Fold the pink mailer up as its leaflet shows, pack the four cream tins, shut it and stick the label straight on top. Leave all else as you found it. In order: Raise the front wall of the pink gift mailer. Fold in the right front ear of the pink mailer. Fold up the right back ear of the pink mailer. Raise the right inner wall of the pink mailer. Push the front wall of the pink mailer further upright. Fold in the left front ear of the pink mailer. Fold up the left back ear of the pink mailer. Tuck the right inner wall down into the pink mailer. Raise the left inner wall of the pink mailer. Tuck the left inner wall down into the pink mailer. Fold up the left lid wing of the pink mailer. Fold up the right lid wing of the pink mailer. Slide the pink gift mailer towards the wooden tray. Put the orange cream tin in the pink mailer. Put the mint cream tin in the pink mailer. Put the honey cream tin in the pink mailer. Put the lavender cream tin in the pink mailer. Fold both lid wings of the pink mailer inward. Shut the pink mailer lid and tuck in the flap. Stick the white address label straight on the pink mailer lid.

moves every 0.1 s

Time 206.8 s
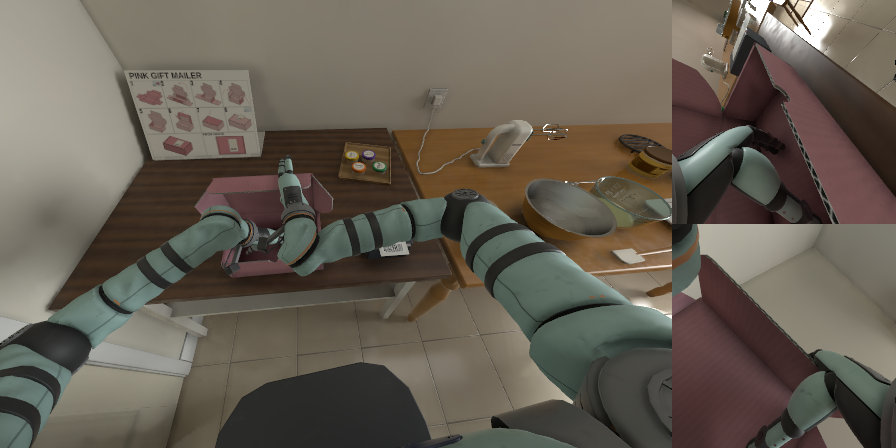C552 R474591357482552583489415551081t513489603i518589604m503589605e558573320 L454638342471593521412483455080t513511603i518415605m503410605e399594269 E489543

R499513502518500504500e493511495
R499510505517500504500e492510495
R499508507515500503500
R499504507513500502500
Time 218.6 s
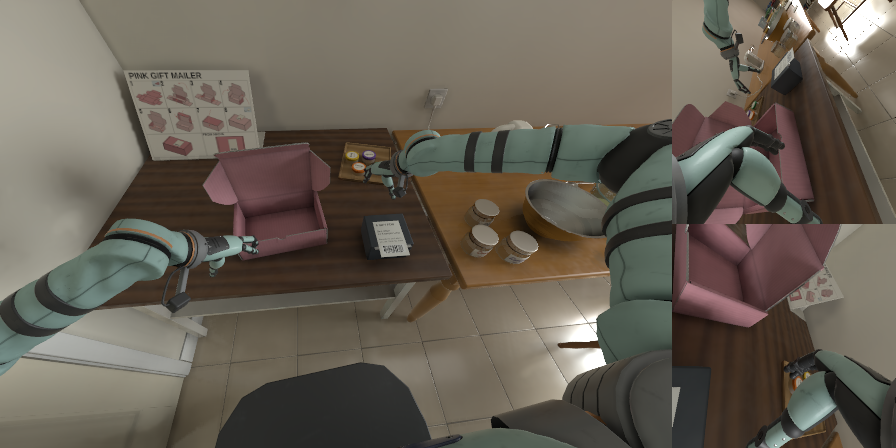C552 R535611377514598514428500570081t513489603i518589604m503589605e598538312 L447612315484597516424498435080t513510603i517413605m503410605e380583252 E489543

R500499499 L497497471
L498498485499499499500
hold
L500499499500500500500
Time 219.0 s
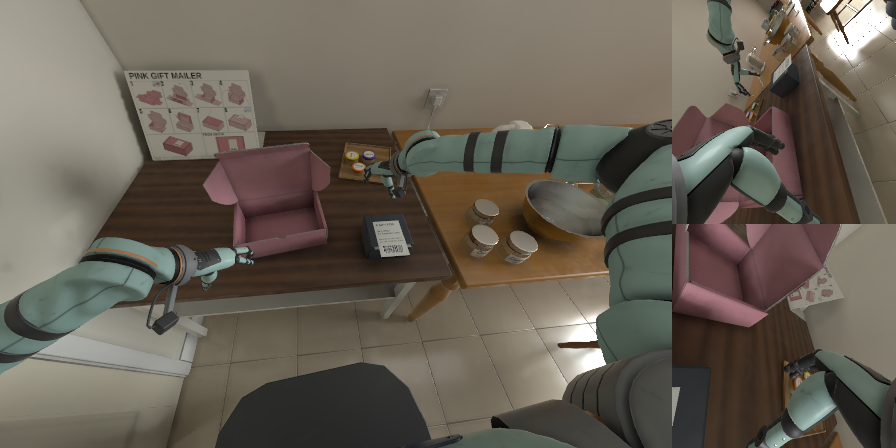C552 R535612377515598514428500570081t513489603i518589604m503589605e598538312 L446612309486598515424499434080t513510603i517413605m503410605e377582246 E489543

hold
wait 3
R500499498 L500498499
R501499498
hold
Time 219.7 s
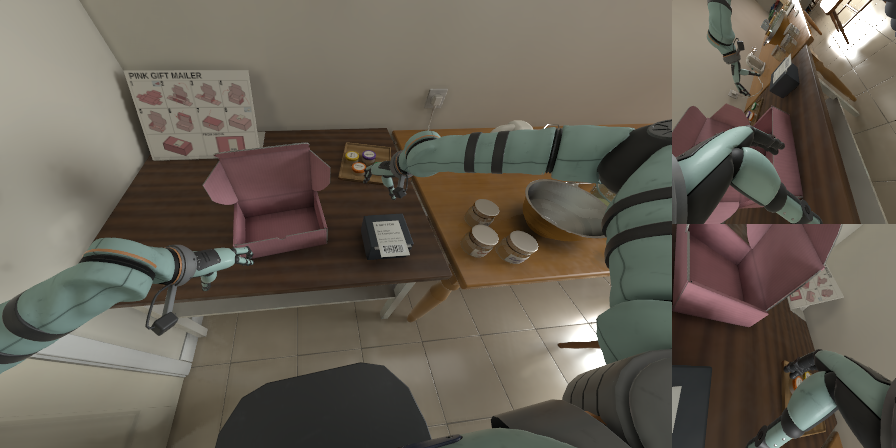C552 R535612377515598514428500570081t513489603i518589604m503589605e598538312 L446611309485598515424499435080t513510603i517413605m503410605e377581245 E489543

hold
hold
B504499500
B515498502
B528497504
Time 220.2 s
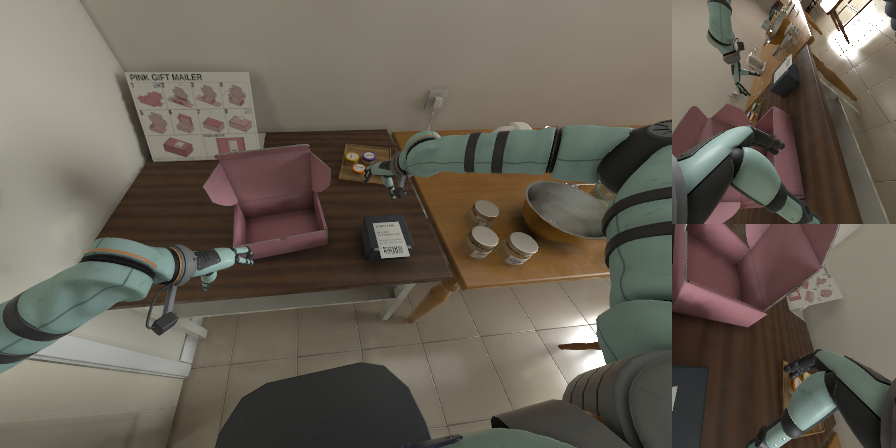C551 R535611378514598515428500570081t513489603i518589604m503589605e597538314 L446611310485598516424499435080t513510603i517413605m503410605e376582248 E489543

L499501504 B540496505
B549494505
B553494506
B553494506
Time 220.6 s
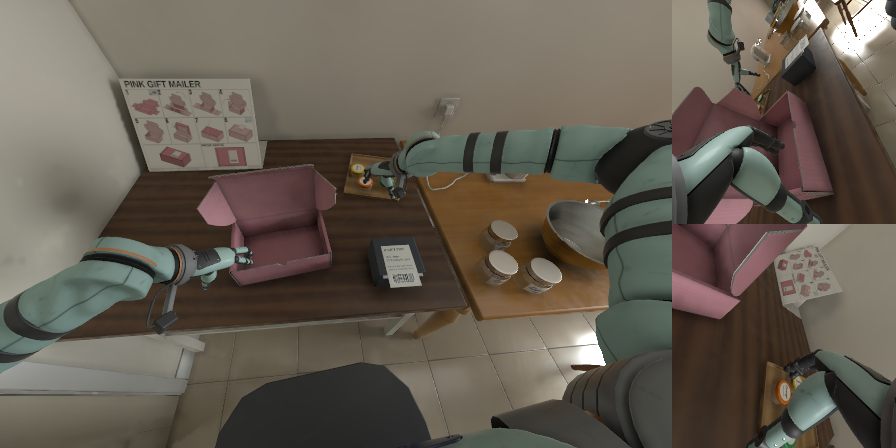C552 R535612377515598514428501570081t513489603i518589604m503589605e598538312 L446612309486598515424499435080t513510603i517413605m503410605e377581245 E489543

B548495505
B538496504
B526497503
B512498502
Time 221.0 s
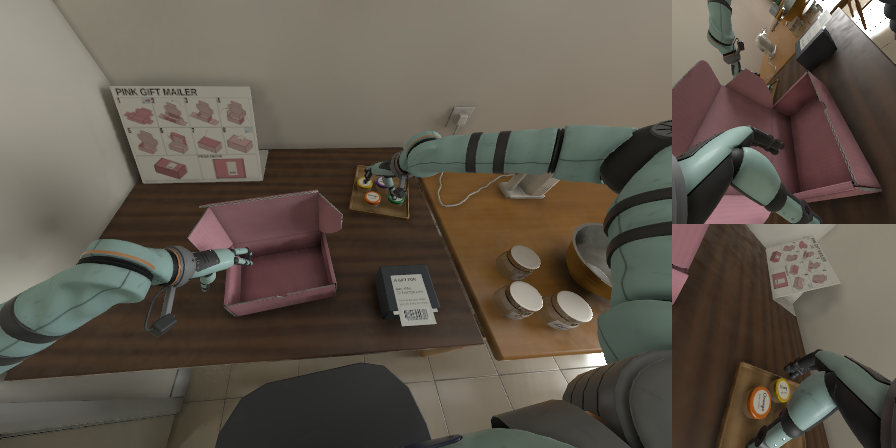C552 R535612376515598514428501570081t513489603i518589604m503589605e599537310 L446612308486598515424499435080t513510603i517413605m503410605e377581243 E489543

R500496495
hold
hold
hold
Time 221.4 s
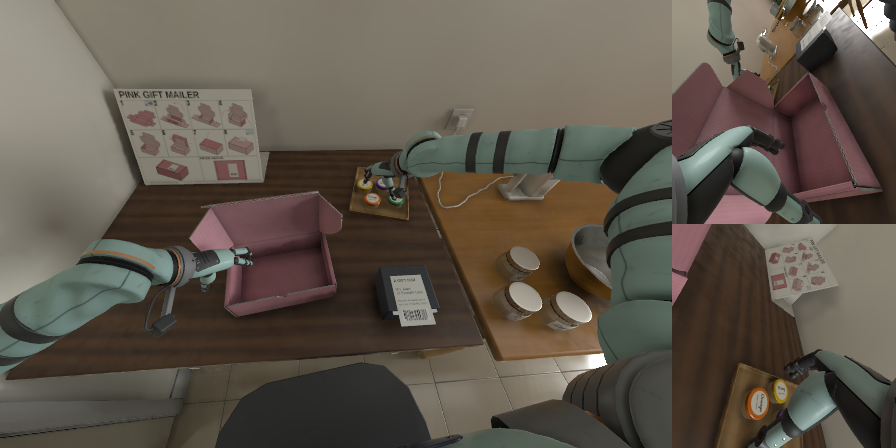C551 R535611377514598515428500570081t513489603i518589604m503589605e598538313 L446611309485598516424499435080t513510603i517413605m503410605e376581246 E489543

hold
hold
hold
hold
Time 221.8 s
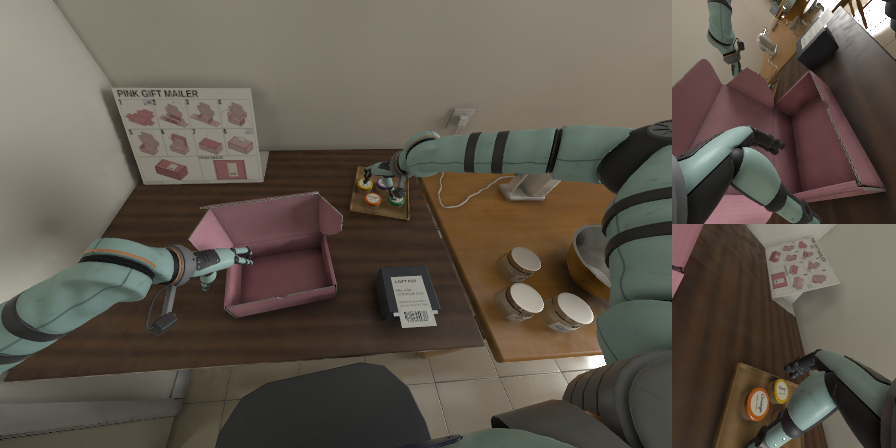C552 R535612377515598514428501570081t513489603i518589604m503589605e598538312 L446611309485598515424499435080t513510603i517413605m503410605e376581245 E489543

hold
R500508509502497499500t500506501i500498500m500498500 L489487496501500497500
R500517519503494497500t500507501i500495501m500495500 L478475493502500495500
R501520522504493496500t500506501i500494501m500495500 L474471491502501494500
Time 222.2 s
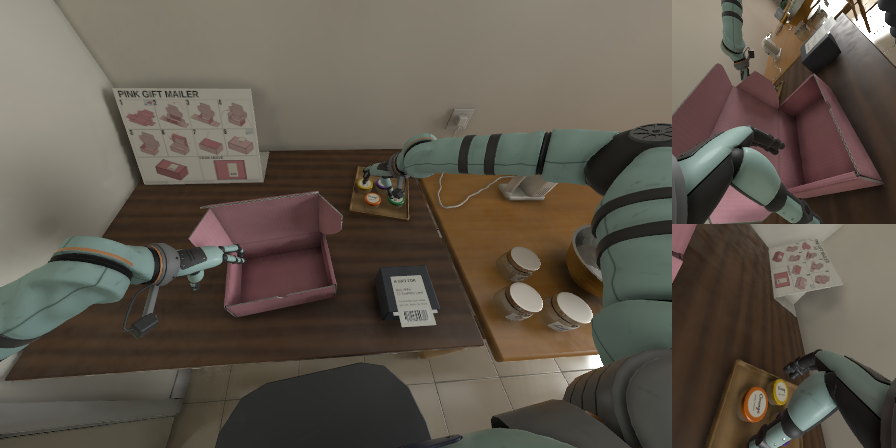C552 R535615381516597517425501566081t513493604i518586605m503588605e595541314 L442606308489598517424503435080t513510603i517413605m503410605e372576240 E489543

R501521522505493496500i500497500m500499500 L474470491502501494500
R501517519505494497500i500498500m500497500 L475470490502500494500e489470469
R502512514504495498500 L475471490502500494500e492472467
R502506507 L475471491502501494500e495475468
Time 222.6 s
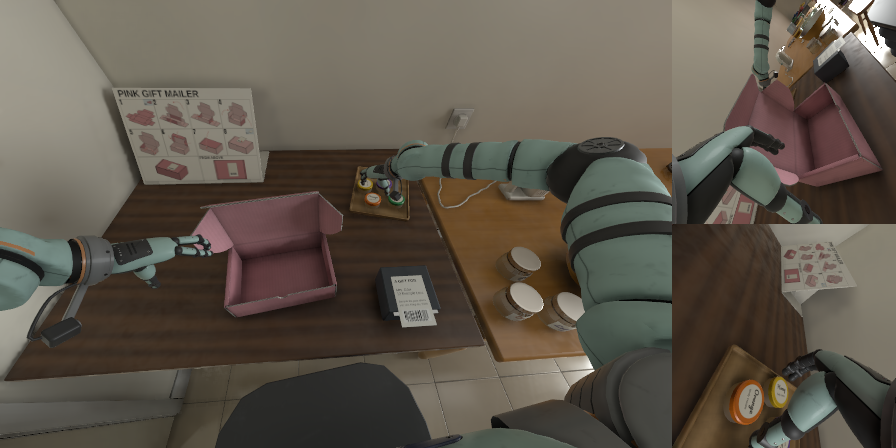C552 R535623390518595524419500559074t513496604i518582605m503584605e590547317 L431594304499598520424512436080t513510603i517413605m503410605e367561225 E489543

L476472492502501494500e498481472
L485482494
hold
hold
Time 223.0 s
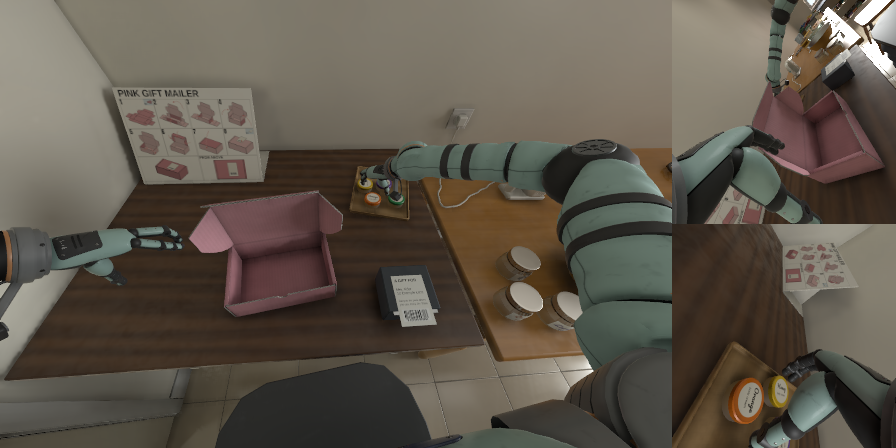C552 R536624391518595525419500559074t513496604i518582605m503583605e589548318 L424586302504598522425517437080t513510603i517413605m503410605e367556217 E489543

hold
R500507499
R500515498
R500518498
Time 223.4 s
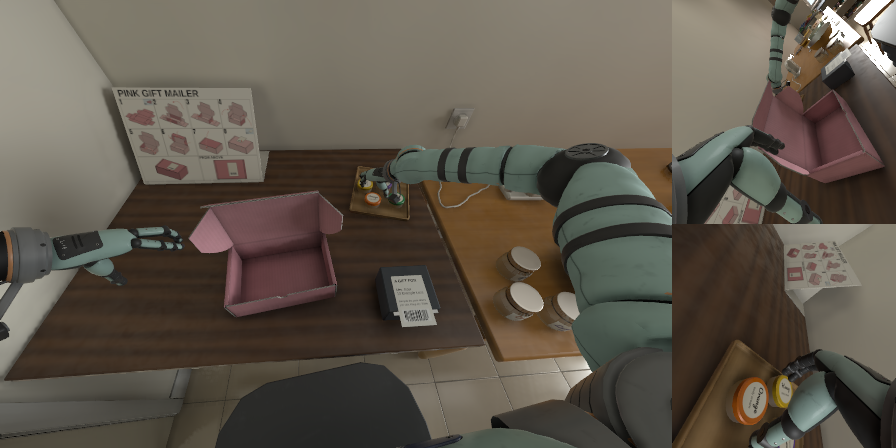C552 R535627391518595525419500559074t513496604i518582605m503583605e588550318 L424586302504598521425517437080t513510603i517413605m503410605e367556217 E489543

R500517499t500501500i500499500
R501514499t500506501i500496501m500498500
R501513498t500502500i500498500
R501512499t500506501i500497501
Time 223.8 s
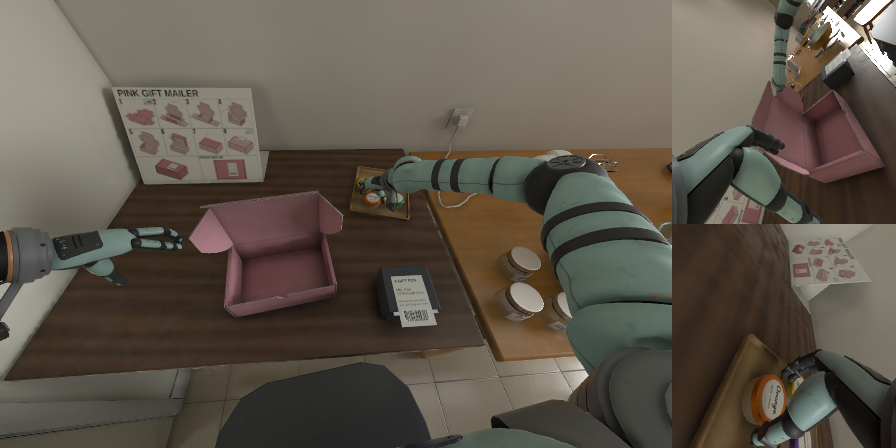C552 R536635391518595525419500559069t513499605i518580606m503581605e587555318 L424586302504598521425517437080t513510603i517413605m503410605e367556217 E489543

R500511499t500499500i500501500
R500506498i500501500
R500500498
hold
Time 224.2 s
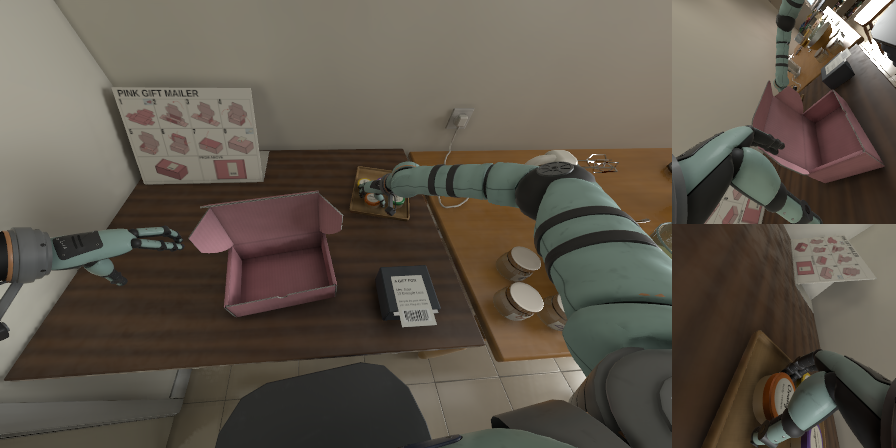C552 R535638391518595525419500559069t513499605i518580606m503581605e586557318 L424586302504598521425517437080t513510603i517413605m503410605e367556217 E489543

Rt500501499i500499499m500497500
Rt500503500i500496500m500495500
Rt500504500m500495500
Rt500505500i500495500m500495500
Ri500496500m500495500
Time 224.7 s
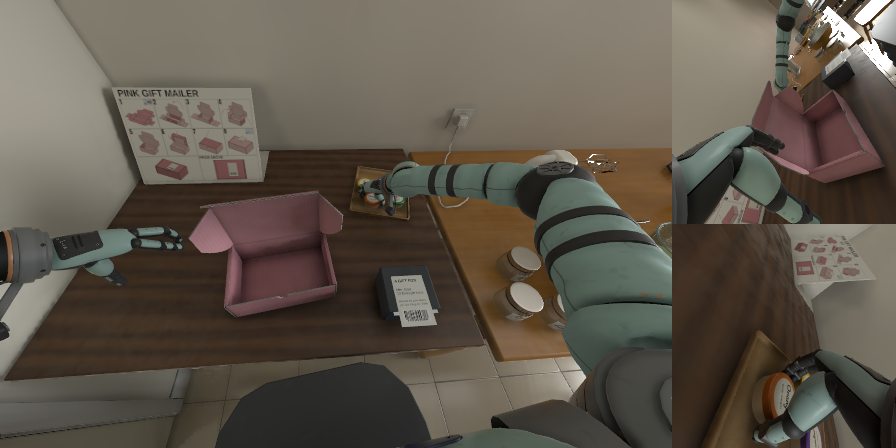C552 R535638391518595525419500559061t513502605i517576606m503576605e586557318 L424586302504598521425517437080t513510603i517413605m503410605e367556217 E489543

Rt500504500i500496500m500495500
Rt500504500i500495500m500495500
Rt500505500m500495500
Ri500496500m500495500
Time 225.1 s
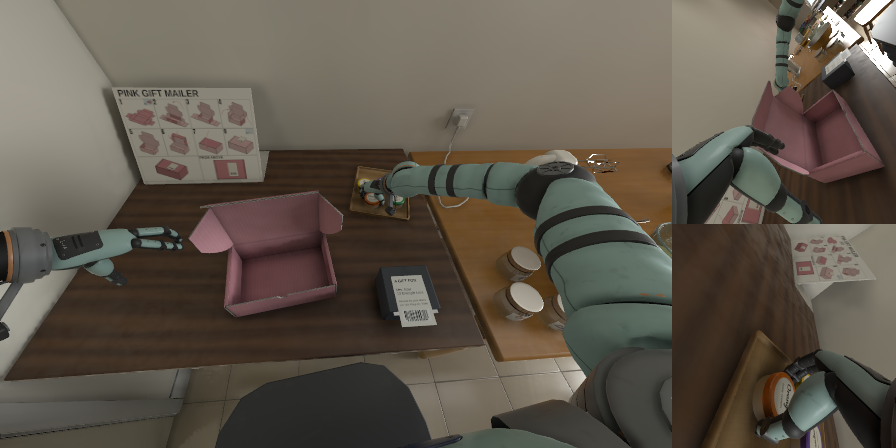C552 R535638391518595525419500559051t513507605i517571605m504570605e586557318 L424586302504598521425517437080t513510603i517413605m503410605e367556217 E489543

Rt500499500i500495500m500501500
Rt500504500i500497500m500499500
Rt500510500i500495500m500498500
Rt501516499i500493499m500495499
hold
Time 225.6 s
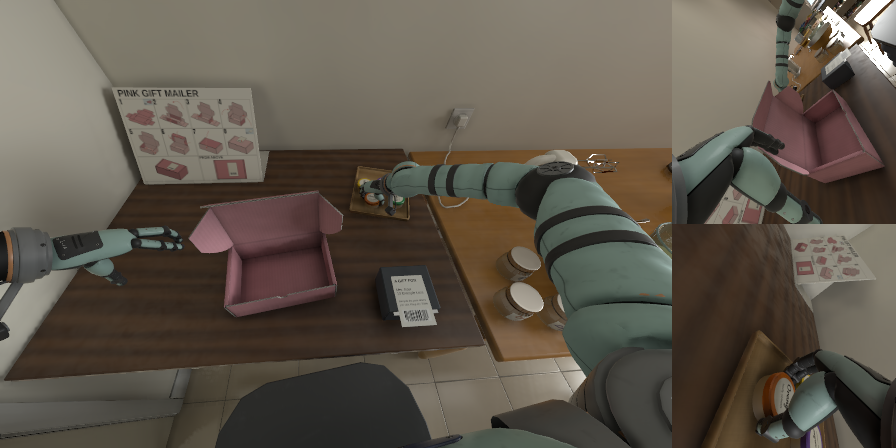C552 R535638391518595525419500559049t513508605i518570605m503570605e586557318 L424586302504598521425517437080t513510603i517413605m503410605e367556217 E489543

Ri500491499m500494499
hold
hold
R500493499t500514498
R500486499
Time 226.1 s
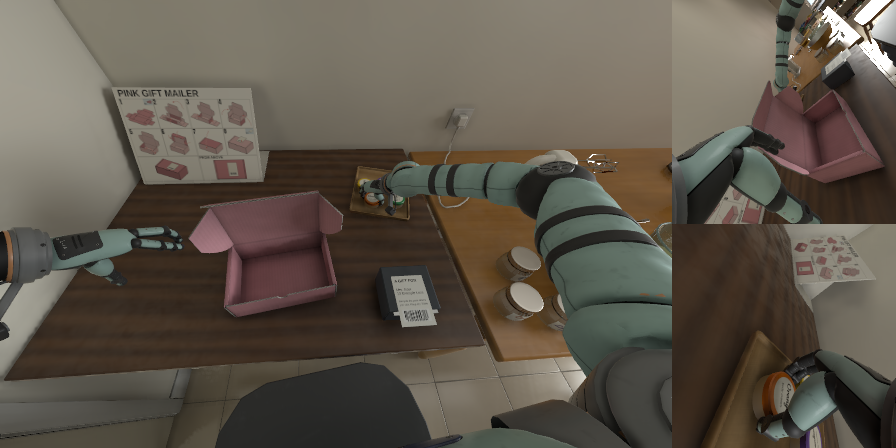C552 R535637391518595525419500559048t513508605i518570605m503569605e586557318 L424586302504598521425517437080t513510603i517413605m503410605e367556217 E489543

R501477498e503484500
R501471495
R501475478500497500500
R502483460500493500500
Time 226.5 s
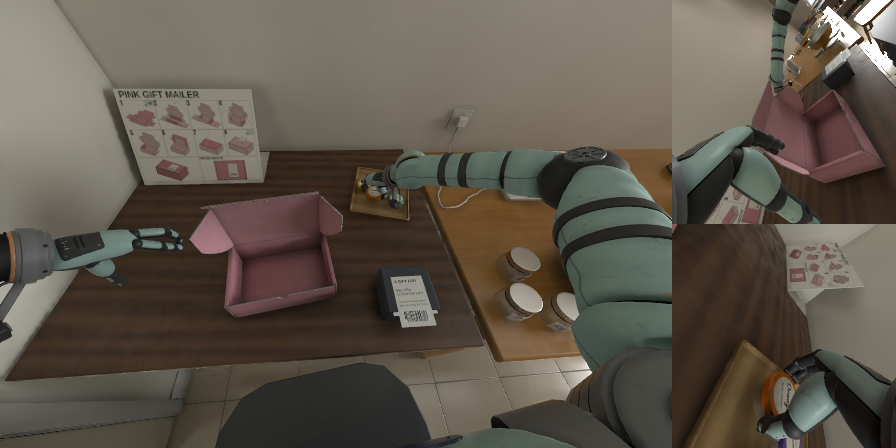C552 R536628387518595526418500557048t513509604i518570605m503569605e591549316 L424587302504598521425517437080t513510603i517413605m503410605e367556217 E489543

R503485451501491501500
R502486447500490501500
R499486446499490501500
R496485446500489501500
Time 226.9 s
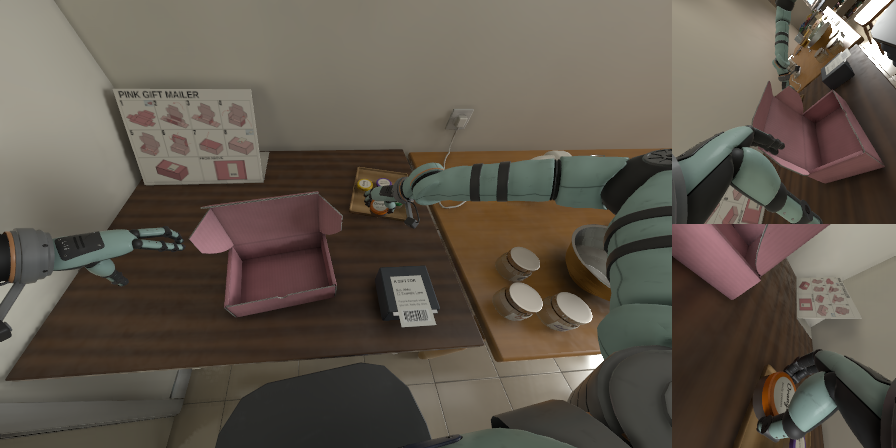C551 R536622366513595529411499545048t513509604i518570605m503569605e605545308 L424586302504598521425517437080t513510603i517413605m503410605e366556218 E489543

R493486446500489501500
R489486447499489501500
R484487449499489501500
R479487451499490501500
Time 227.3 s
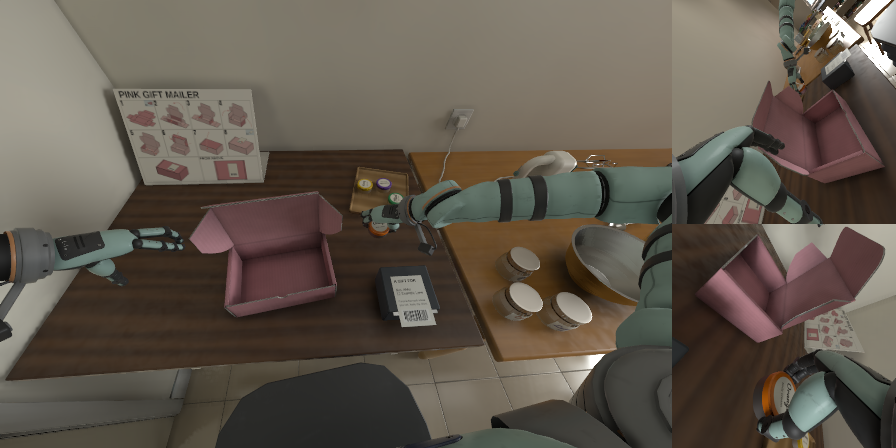C551 R531616343507595531405497530048t513509604i518570605m503569605e612542301 L424586302504598521425517437080t513510603i517413605m503410605e366556218 E489543

R473488455498491500500e495498506
R467489459498492499500e485503515
R460492464499494499500t502514499i499490499e474508524
R455494470499496499500
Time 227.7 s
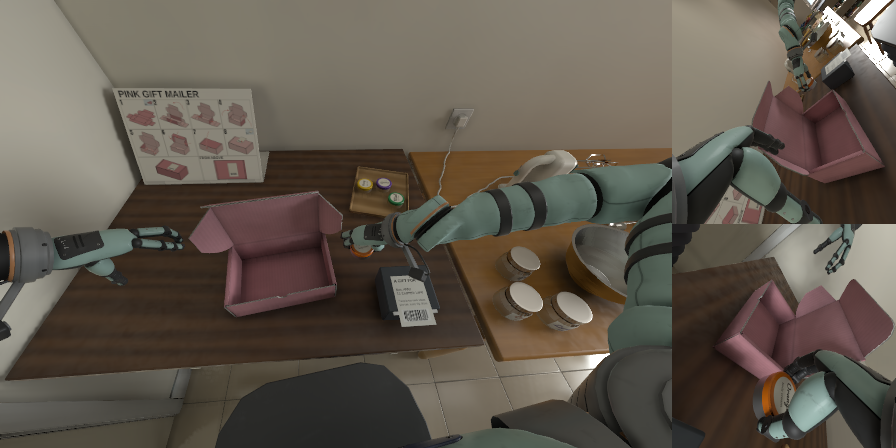C552 R516611325504595530402499519048t513509604i518570605m503569605e606543307 L424586302504598521425517437080t513510603i517413605m503410605e366556218 E489543

R452496477499498498500
R449497483499500498500
R448500488499502499500
R448502492500504499500
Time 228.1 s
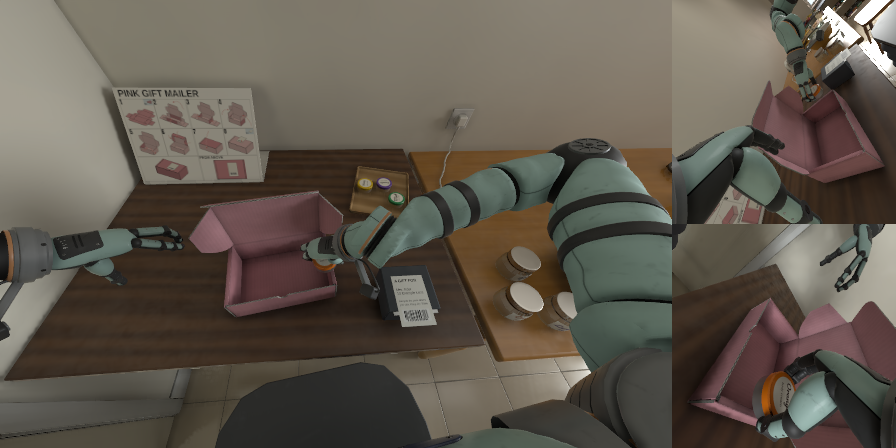C552 R494611318507596529402502519048t514508604i518570605m503568605e583549320 L424586302504598521425517436080t513510603i517413605m503410605e367556218 E489543

R447504496501504499500
R447505499501505500500
R448507502500506501500e445510502
R451508504501506502500
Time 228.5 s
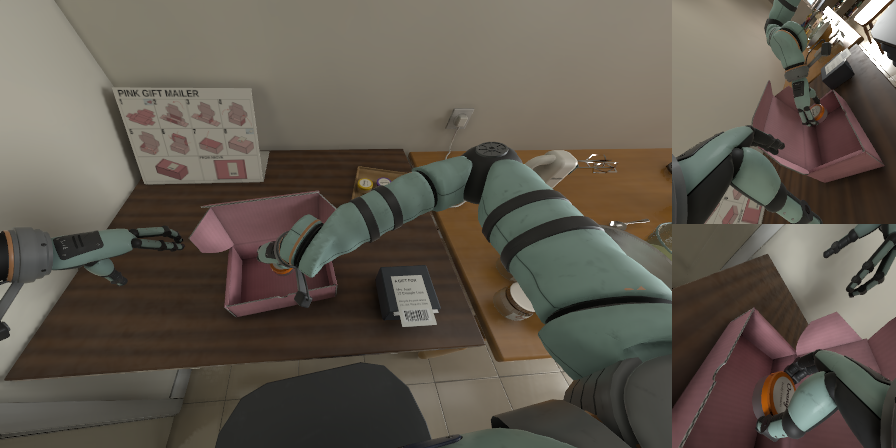C552 R471614317511595528404503527048t514508604i518570605m503568605e556554324 L424586302504598521425517436080t513510603i517413605m503410605e367556218 E489543

R460507504501504503500t499514499
R471506504501503503500
R486503503
R497500502
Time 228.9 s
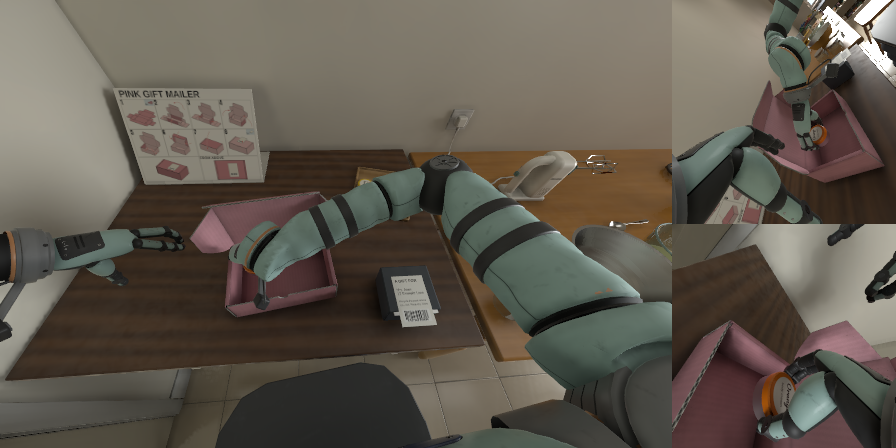C551 R457617319510595529405501531048t512508604i518569605m503568605e544558322 L425586302504598521425517437080t513510603i517413605m503410605e367556218 E489543

hold
R502498500
hold
hold
R501498500
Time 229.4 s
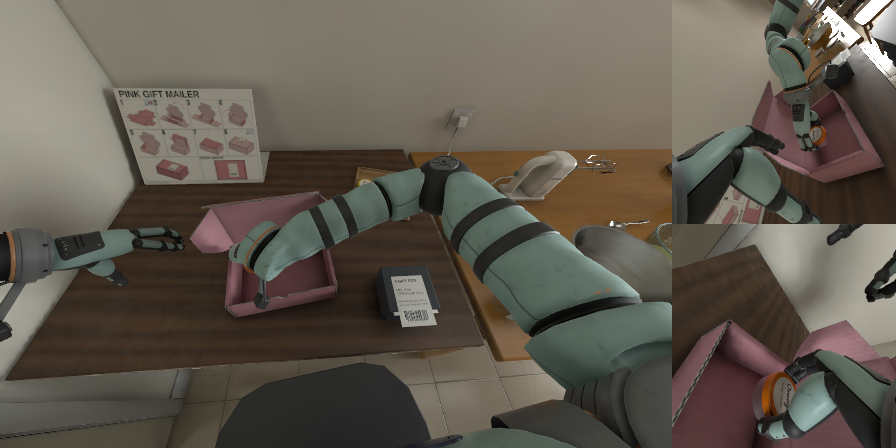C551 R457617319510595529405500531048t512508604i518569605m503568605e544558322 L425586302504598521425517437080t513510603i517413605m503410605e367556218 E489543

R502498501
hold
hold
hold
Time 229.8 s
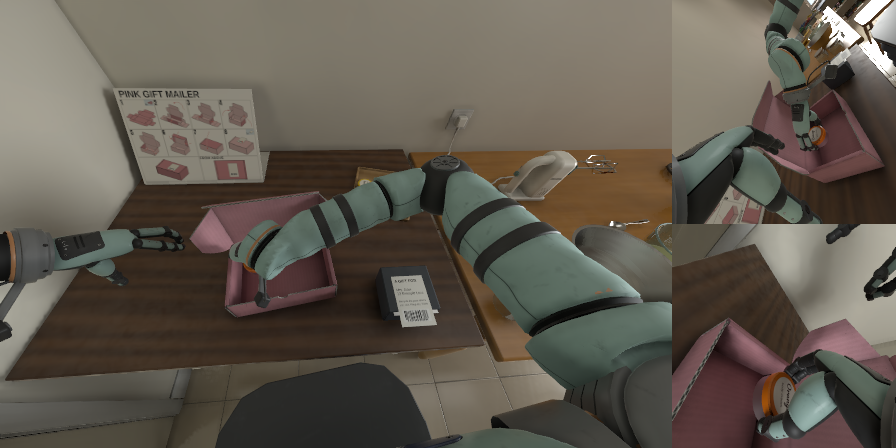C551 R457617319510595529405500531048t512508604i518569605m503568605e544558322 L425586302504598521425517437080t513510603i517413605m503410605e367556218 E489543

R499507508
R497516516
R498523515t502514498m501495499
R499527510
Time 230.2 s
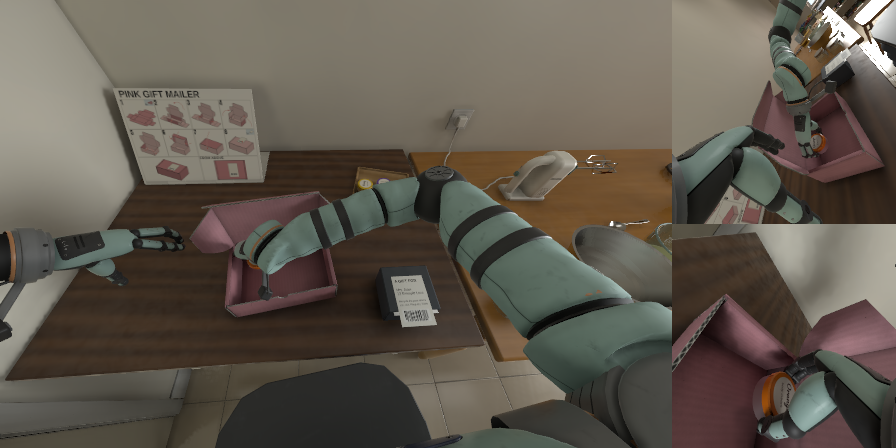C552 R456626325510595529405501531048t513508604i518569605m503568605e544563321 L425586302504598521425517437080t513510603i517413605m503410605e367556218 E489543

R500532504
R501534501e496521493
R501525499501499500500
R501512499t500511500i499493500m500497500
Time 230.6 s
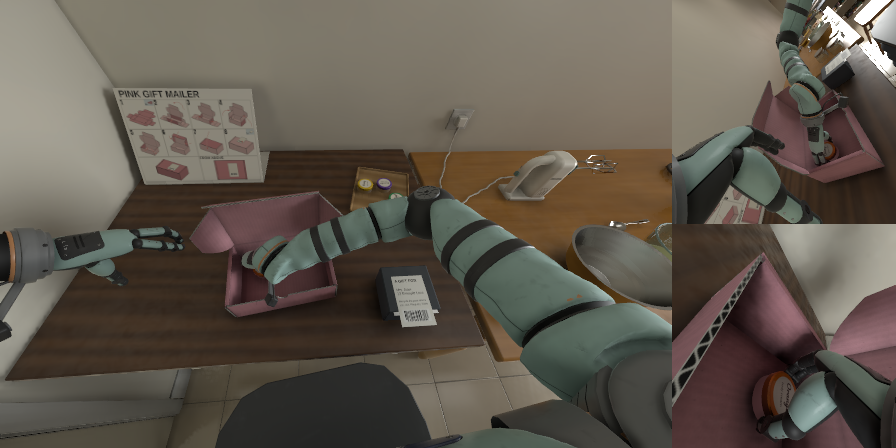C552 R456639326510595530405501531048t513508604i518569605m504568605e543571319 L425586302504598521425517437080t513510603i517413605m503410605e367556218 E489543

Rt500504500i500498500m500499500
Rt500499500i500501500m500501500
Rt500499500i500501500m500501500
Rt500498500i500502500m500502500 L501498499
Rt500498500i500502500m500502500
Rt500495500i500506500m500506500
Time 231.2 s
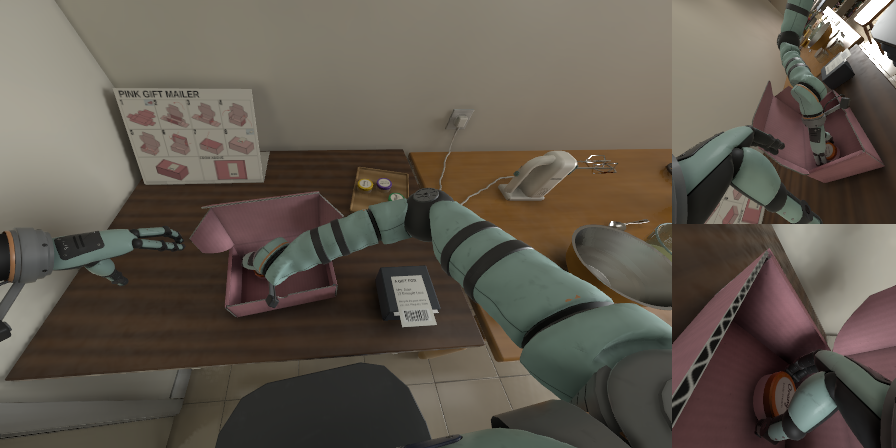C551 R456639326510595530405500531054t513506604i518572605m504571605e543572318 L425586302504598521425517437080t513510603i517413605m503410605e367556218 E489543

Rt500494500i500506500m500507500
hold
Rt500498500
hold
hold
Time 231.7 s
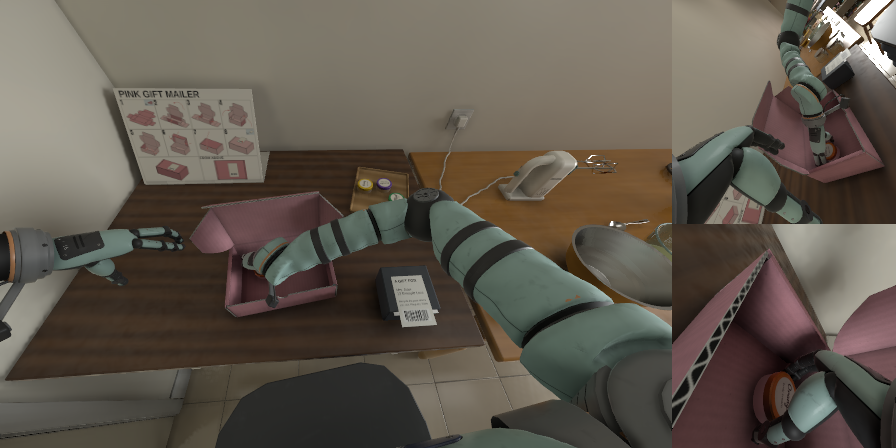C551 R456639326510595530405500530064t513501604i518578605m503578605e543572318 L425586302504598521425517437080t513510603i517413605m503410605e367556218 E489543

R501482499
R501466498
R502459495
R506459491t500498500i500502500m500502500e505474508
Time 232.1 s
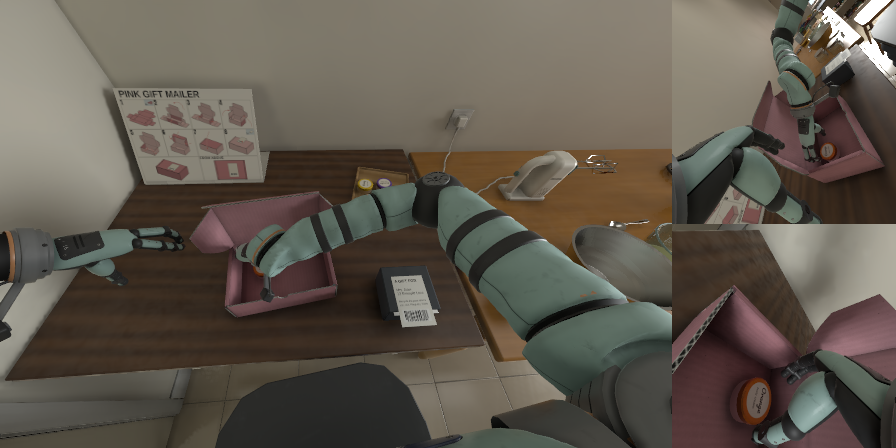C552 R456625325510595530405500530065t513501604i518578605m503578605e544565321 L425586302504598521425517437080t513510603i517413605m503410605e367556218 E489543

R522470491500498500500t500495500i500505500m500505500e519478508
R538483493499495499500t500496500i500504500
R548490495499494499500
R552492495499493499500
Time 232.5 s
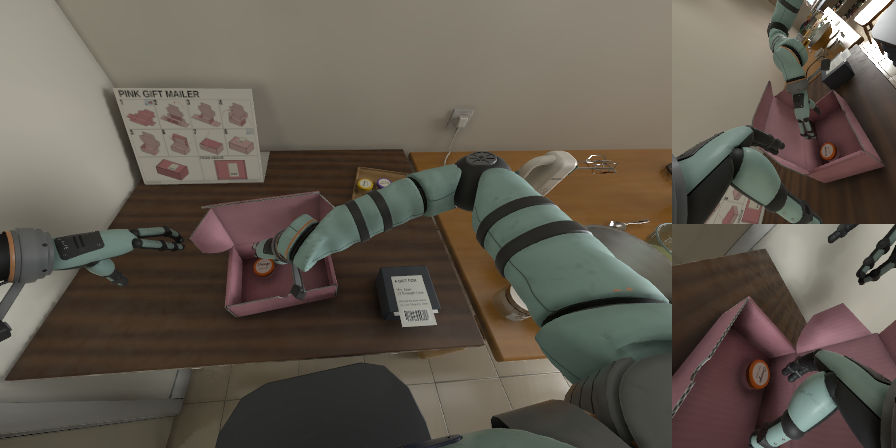C552 R473618322508595530403501523073t513496604i518582605m503582605e558557324 L425586302504598521425517437080t513510603i517413605m503410605e367556218 E489543

R553492496499493498500
R552493497499493498500
R552494499499493498500
R552495502499494498500e551480484
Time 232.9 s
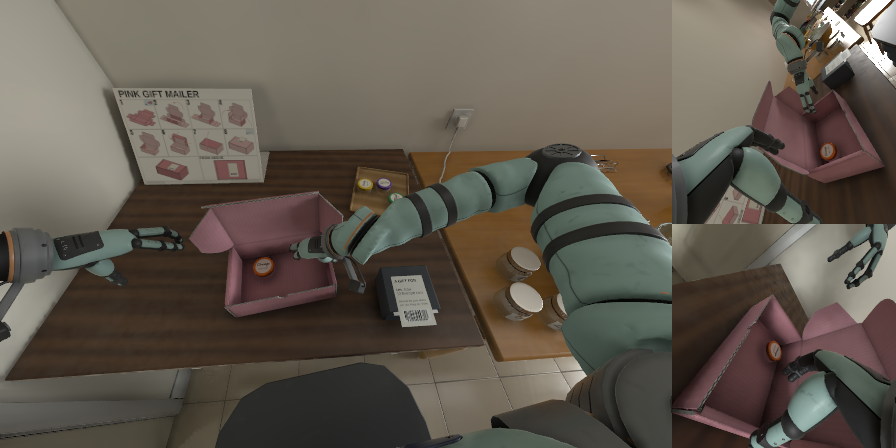C552 R495615321507595530401503513073t513496604i518582605m503582605e581551320 L424586302504598521425517437080t513510603i517413605m503410605e367556218 E489543

R553497506499496499500e549479479
R552498509499497499500
R551500514498498499500
R548501519498500498500
